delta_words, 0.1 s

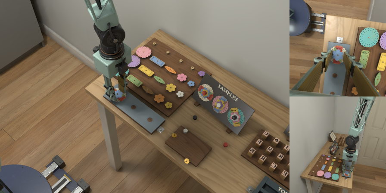R -126 1143 846, 0 100 0, 68 0 74, 44. Base. Camera 1185, -1 81 58, 100 1 0

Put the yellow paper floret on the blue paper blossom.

R right 1 up 6 tipaway 0 open 10 B500500500
